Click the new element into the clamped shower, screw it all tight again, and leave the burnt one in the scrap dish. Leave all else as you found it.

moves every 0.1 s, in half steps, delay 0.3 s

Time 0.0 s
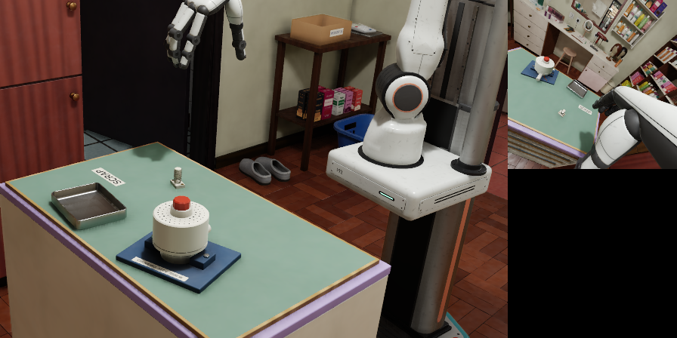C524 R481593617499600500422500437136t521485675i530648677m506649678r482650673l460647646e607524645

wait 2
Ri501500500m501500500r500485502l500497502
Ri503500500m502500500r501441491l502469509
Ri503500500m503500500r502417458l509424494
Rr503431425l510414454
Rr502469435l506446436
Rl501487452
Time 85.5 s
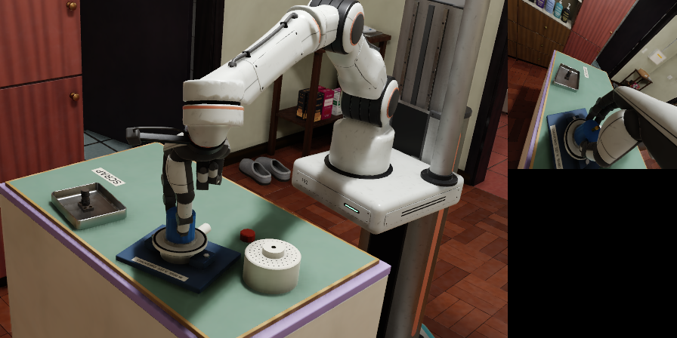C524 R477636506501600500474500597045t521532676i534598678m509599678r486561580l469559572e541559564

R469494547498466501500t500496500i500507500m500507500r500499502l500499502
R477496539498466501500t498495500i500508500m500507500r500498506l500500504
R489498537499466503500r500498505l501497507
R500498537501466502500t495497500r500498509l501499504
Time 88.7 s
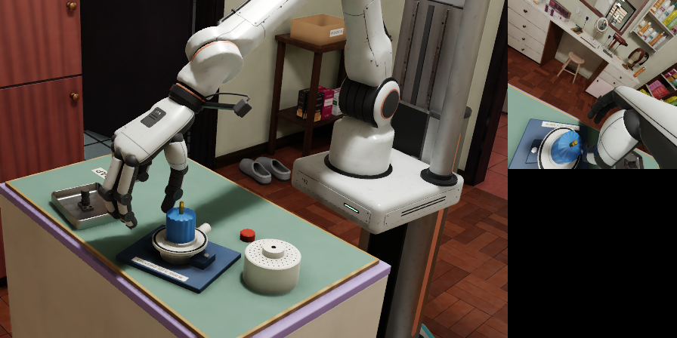C524 R463633505500600500420500439057t518529676i534608678m509608678r486557594l470556585e552531600

R537512485499482498500t501502500
R515502494499494498500t500503500
R504500500499498498500
hold
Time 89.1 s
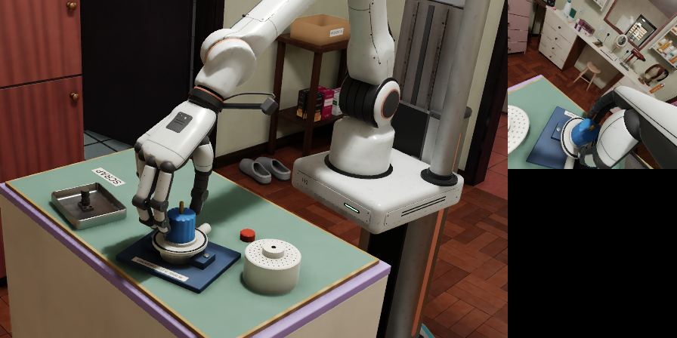C524 R477636506499600500438500421065t521522677i534608678m509608678r486557594l470556585e556528605

hold
hold
R479488513500496500500
R458480519500492500500
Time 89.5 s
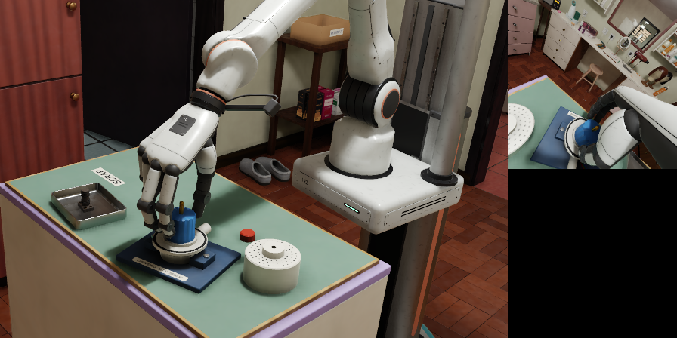C524 R477636506500600500440500420062t521524677i534608678m509608678r486557594l470556585e556528605

R447482508499490498500
R451492492499490498500
R480500482500490500500
R512500482500488500500
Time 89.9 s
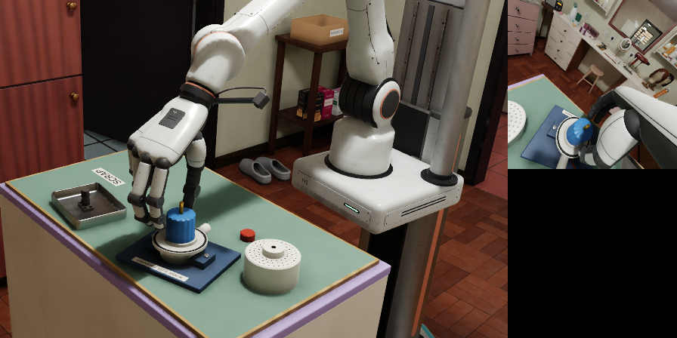C524 R473634508500600500442500418062t521524677i534608678m509608678r486557594l470556585e555529605

R536496492498488501500
R545496499498490501500
R549498493498490501500t505501500
R546498481500490500500t506502500
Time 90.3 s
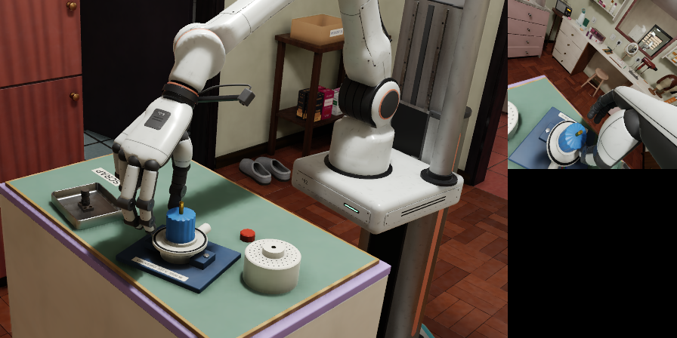C524 R469634504500600501451501413063t518524677i534608678m509608678r486557594l470556585e550531601

R537500470500490500500t506505499
R529498465499490498500t505507499
R528498474499490498500
R527498491500490500500t502508500
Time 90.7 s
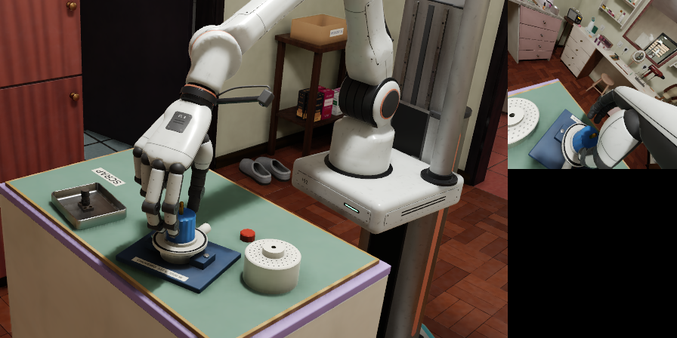C524 R478634502500600500458500409067t520520677i534608678m509608678r486557594l470556585e553530603

R514498518498490501500t500504500
R492498544497490499500t498499500
R472506548499490498500t497497500
R463514536499490498500
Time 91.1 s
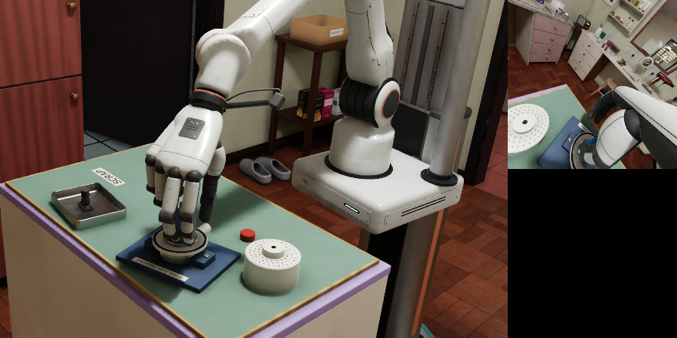C524 R484634497499600501466500406059t524528676i534608678m509608678r486557594l470556585e554530601

R473512519
R490504508
hold
hold
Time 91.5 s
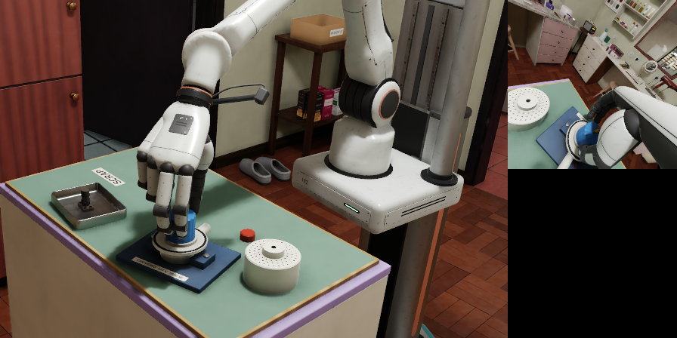C524 R478636506500600499473499404061t522526676i534608678m509608678r486557594l470556585e552530603

hold
Rt500502500i500498500m500497500
R501498504501498502500t500504500i500496500m500495500
Rt500504500i500496500m500495500
R501498502500500500500t500504500i500496500m500495500
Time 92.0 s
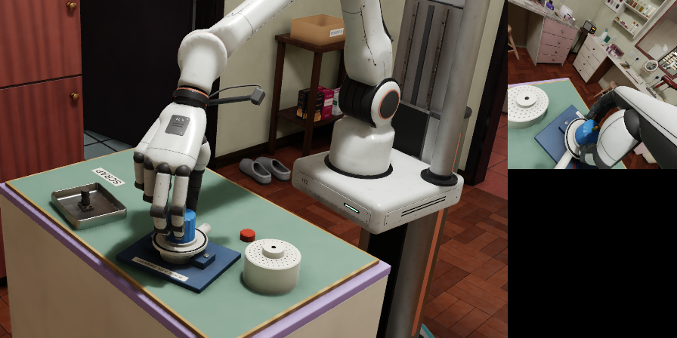C524 R478636506500600500473500404061t522526676i534608678m509608678r486557594l470556585e551530603

Rt500503500i500496500m500495500
Rt500503500i500496500m500495500
Rt500503500i500496500m499500500
Rt500499500i500496500
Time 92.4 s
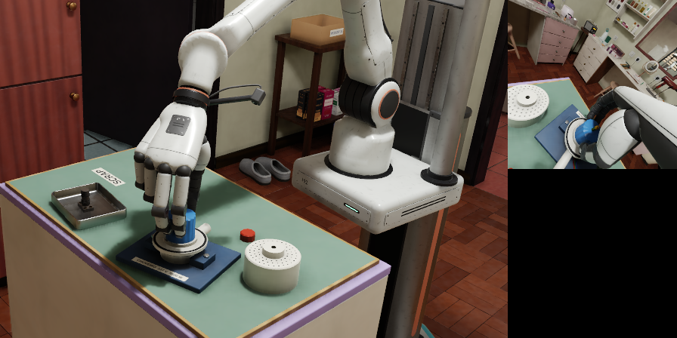C524 R478636506500600500474500404053t522529676i534604678m509603678r486557594l470556585e551530603

Rt500499500i500501500m500499499
R501500504500502500500t500509498i499497499m500493498r500500498l500500498
R501500504500518500500t501520496i499492498m500489497r500500496l501500496
R501500504500536500500t502527494i499487498m499485496r500500496
R501500504500542500500i499488498r500500496l501501496
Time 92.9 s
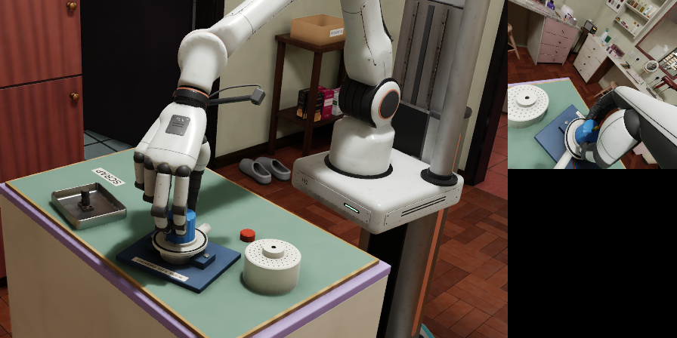C524 R478636506500600500474500404049t522530676i534600678m509601678r486557594l470556585e551530603

R501500504501538502500i498487497m500485495r500500496l501501496
R501500504503534501500r500500496
R501500504503534501500r499501496l500501497
R501500504500534500500r499501496l500501497
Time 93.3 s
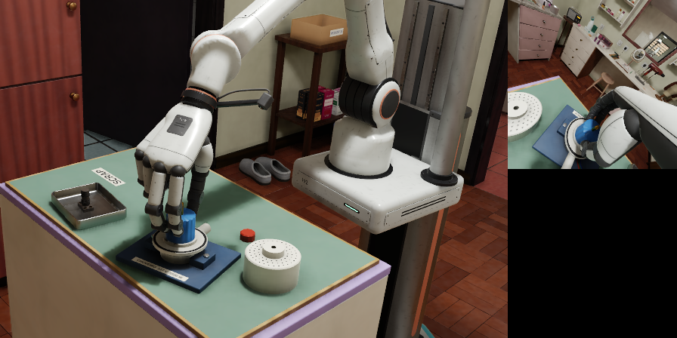C524 R478636506501600500453500412044t521534676i534599678m508599678r486557589l470556580e554529604

R501500504500534500500
R501502504503536501500r500501497l500501497
R501502504503538501500
R501502504503538501500
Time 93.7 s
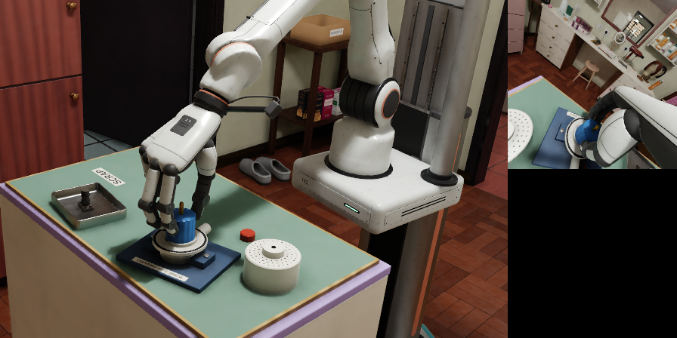C524 R478636506501600499432500427044t521534676i534598678m509599678r486557584l470558576e557528605

R501502504503538501500r500502498l500501499
R501502504503544501500
R501502504503560501500
R501504504503572501500r499502499
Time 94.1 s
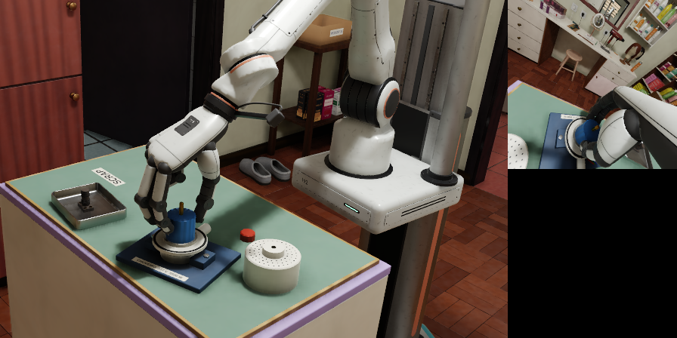C524 R478636506500600499414500449044t521534676i534598678m509599678r486558581l469559573e559528603

R501504504503572501500
R501504504502566499500
R502504506502554499500
R502504506502540499500t505525493i498489497
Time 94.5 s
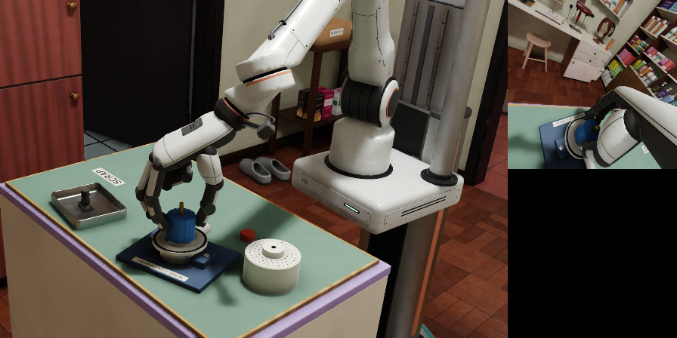C524 R477637506500600499401500489044t521534676i534598678m509599678r486560580l469560572e558530596

R502504506504522499500
Rt508525494
hold
hold
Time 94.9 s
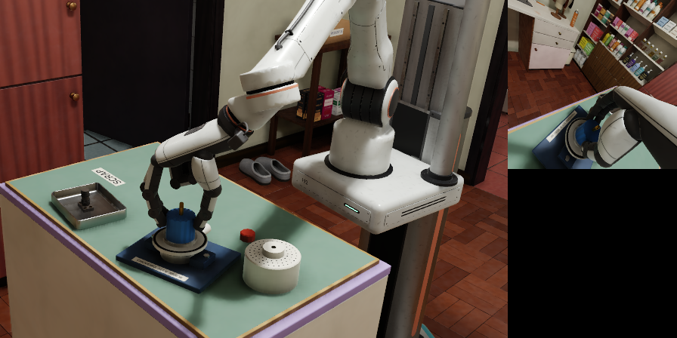C524 R477637505499600499404500529043t518534676i534598677m510600678r486561579l469560572e555535587

R503504507500512500500t509529492i498488497m498483494
R503504507500522500500t509531492i498486497m498482494
R502504506502526499500
R502504506501526497500
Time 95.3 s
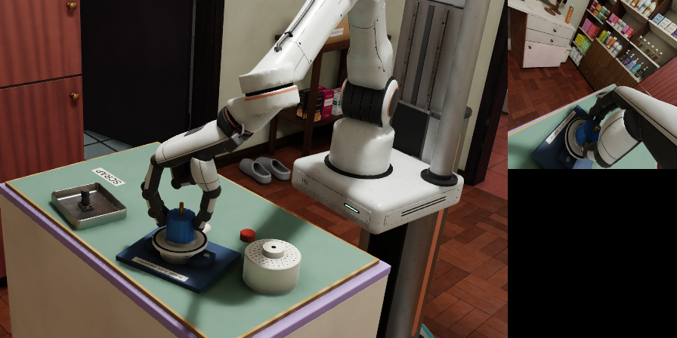C524 R477637505500600500405500531043t518534676i534597677m510600678r485561579l469560572e555536586

R503504507t510532491
R503504507502508499500t511531491
Rt512532491
hold
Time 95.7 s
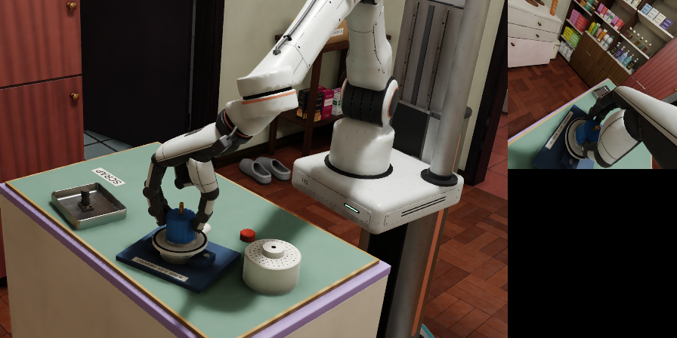C524 R477637505499600499411500545043t518534676i534597678m509599678r486561579l469560572e554538582

hold
R503504507501510497500
R503504507501518497500
R502504506499520498500
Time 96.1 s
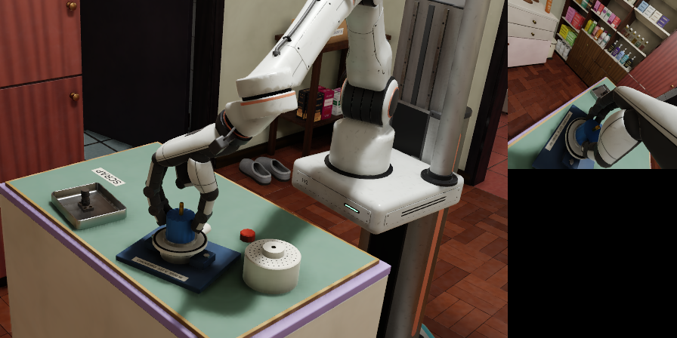C524 R477637505499600500412499547043t518534676i534597678m509599678r485561579l469560572e553538582

R505504507500518500500t512532491
R505504507502514499500
hold
Rt515532491i496486496m499482494
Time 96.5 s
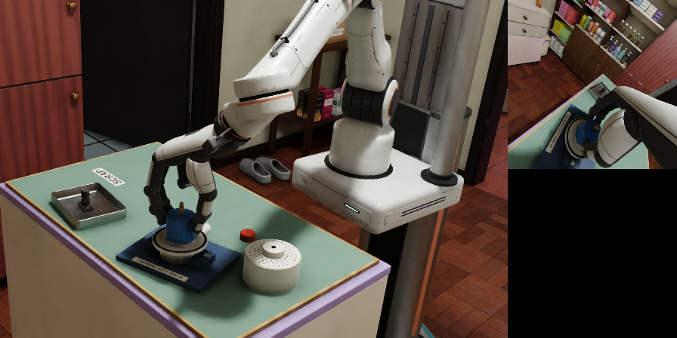C524 R477637505499600499416500554043t518534676i535597678m509599678r485561579l469560572e553540580

hold
hold
R503504507501512497500
R503504507501520497500
R505504507499524498500t517532491
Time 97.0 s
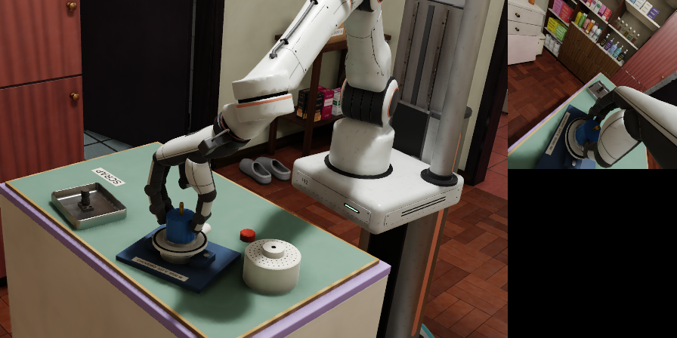C524 R477637505499600500418499557042t518535676i534597678m509599678r485561579l469560572e552541579

R505504507499522498500
R506504509501516497500t520532491
hold
Rt522532490m499481493
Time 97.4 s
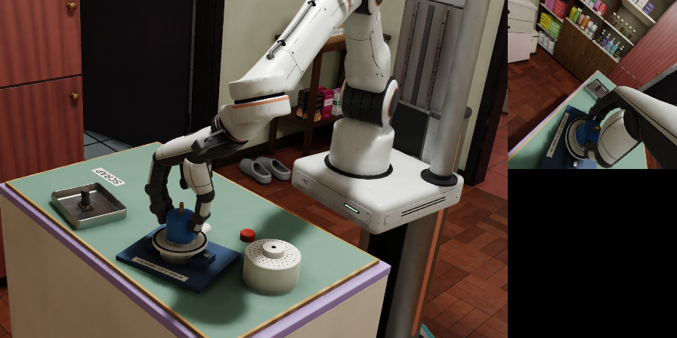C524 R477637505499600499422500563042t515535676i534596677m509600678r485561579l469560572e551542577

hold
Rt523533490i496486496
hold
Rt515525494i497489497m499485495
R506502509t506508499i499496499m499495499
R506500509t500499500i500501500m500501500
R505498507i500501500m500501500
R502494506t500498500i499502500m500502500
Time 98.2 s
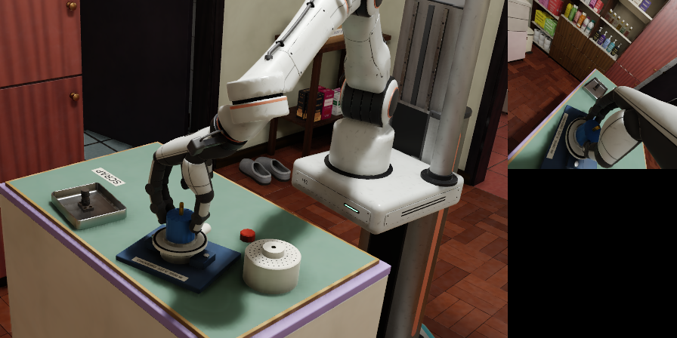C524 R477637505499600500424500565042t515535675i535596677m509600678r485561579l469560572e551543576

R502484506500498500500t501498500i499502500m500502500
R502470506500490500500t502494500i499505500m500505500r500499502l500499502
R501460504500484500500t504489500i499512500m500510500l500500504
R501460502500482500500t505485501i499517500m500514500r500497508l500498505
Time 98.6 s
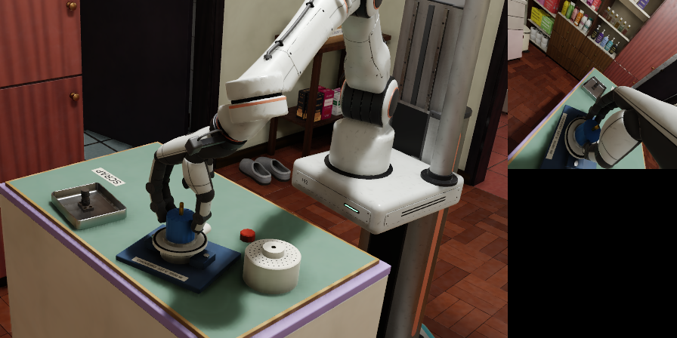C524 R477637506500600500426500567046t514533676i536599678m509602678r485561579l469560572e551543576

R501460502499480498500t504484501i499518501m500516500r500498505l502497508
R503458501499480498500t502483501i500517501m500517500r501496506
R511464500500478500500t501484500i500515500m500516500r500498505l501499503
R525470497500474500500l500500503
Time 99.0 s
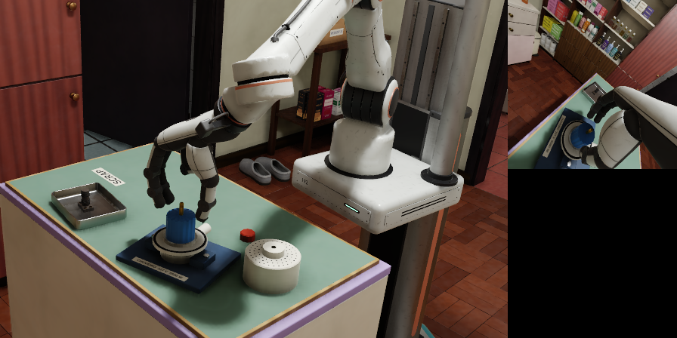C524 R478629506499600500419500558069t518521676i534612678m509612678r486559583l468559576e553539580

R540480493500470500500r500500503
R554486489500468500500r500501502
R564494487500466500500r500501502l501499501
R569496485500464500500r500501502
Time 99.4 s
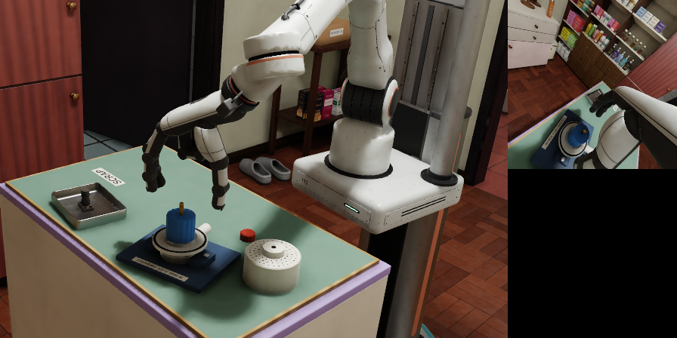C524 R480622505500600500410500543109t521502677i534632678m509632678r486556590l469556582e556535586

R569502485498464501500
R569510485497462499500
R566520487499462498500
R561528486499464498500
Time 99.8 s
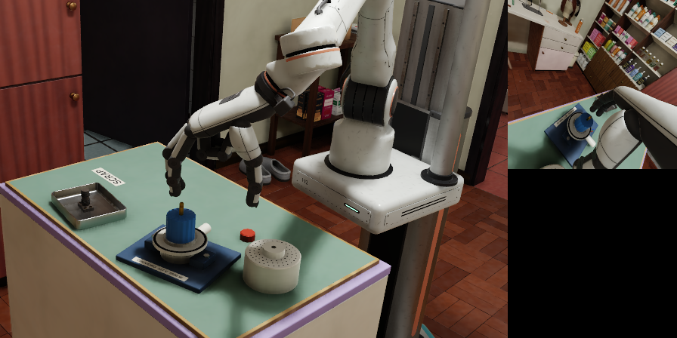C524 R494620502500600501402499518112t521500677i534633678m509633678r486557593l470555585e563530594

R558538488499464498500
R552544490499464498500
R544542491497468499500
R532536494497474497500
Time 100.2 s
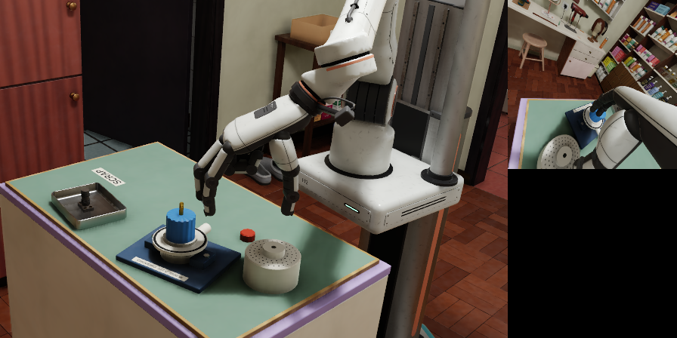C524 R508625498499600501401499489112t521500677i534633678m509633678r486557594l470555585e568528601

R516522498499484496500
R503512501499492498500
R499506503
hold
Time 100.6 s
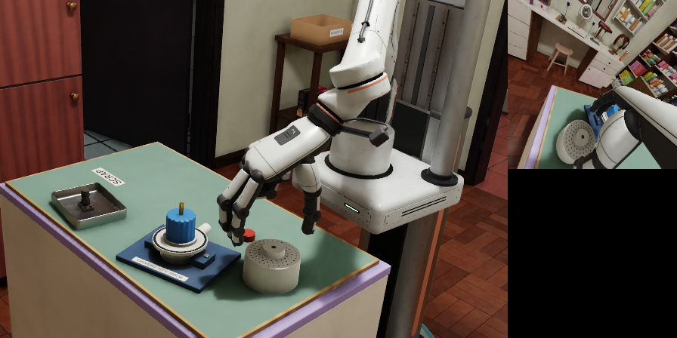C524 R518634496499600500406500465112t521500677i534633678m509633678r486557594l470555585e570527603

hold
R499498503
hold
R499498503500498500500
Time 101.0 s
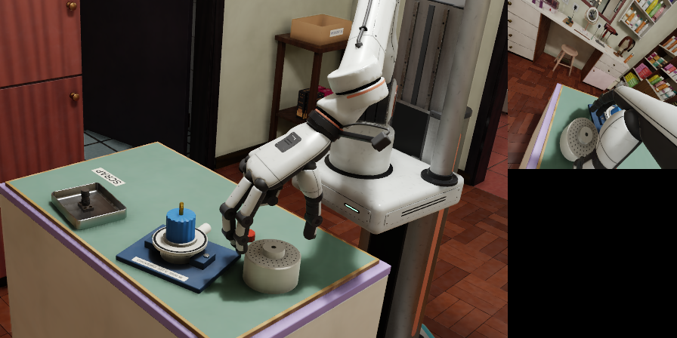C524 R519636496500600500408500461112t521500677i534633678m509633678r486557594l470555585e570527603

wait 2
R500514504
R500530506
R500540506
R500538504
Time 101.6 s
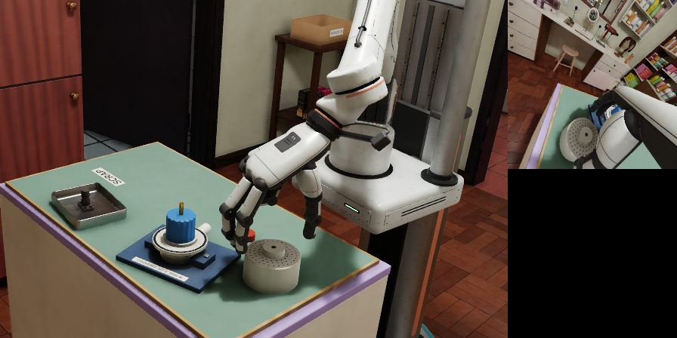C524 R519636496500600500408500460112t521500677i534633678m509633678r486557594l470555585e570527603

R499530503
R499516503
hold
hold
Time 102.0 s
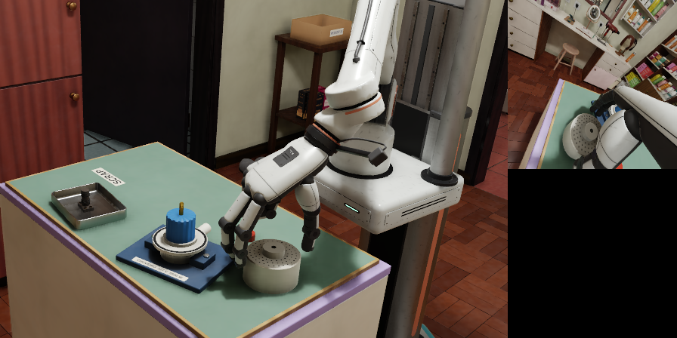C524 R519644496500600501408500460112t521500677i534633678m509633678r486557594l470555585e569528600

R501498502
hold
hold
hold
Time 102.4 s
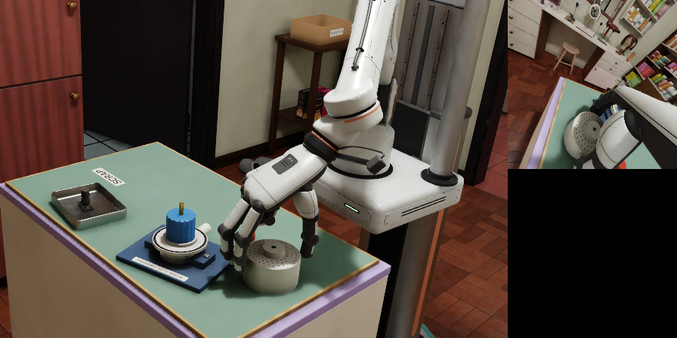C524 R519646496500600500408500461112t521500677i534633678m509633678r486557594l470555585e569528599

Rt501505500i500495500m500495500
hold
R499498503498500501500t500505500i500495500m500495500
Rt500505500i500495500m500495500
Rt500505500i500495500m500495500
Rt500505500i500495500m500495500
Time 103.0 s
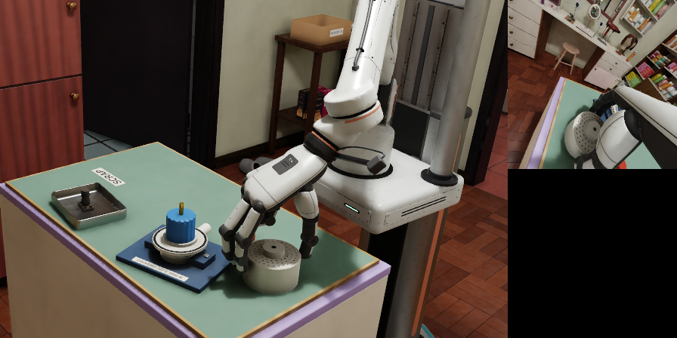C524 R519646496500600500408500461103t521504676i534628678m509629678r486557594l470555585e569528599

Rt500499500i500495500m500495500
Rt500499500i500499500m500499500
Rt500507500i500498500m500498499r500500499l500500499
Rt501515500i499496500m500497499r500500496l500500497
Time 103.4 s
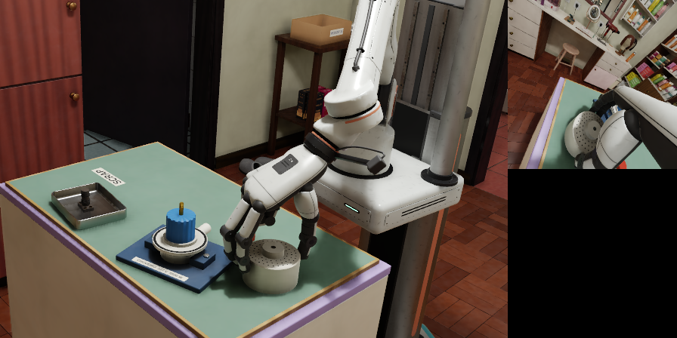C524 R519646496500600500408500460094t521508676i534623678m509624678r486557594l470555585e569528599

Rt501519500i499494500m500494499l501501496
Rt501516500i499493500m500493499r500500496l501501496
Rt501516500i500491500m500491499r500500496l501501496
R501494502r500500496
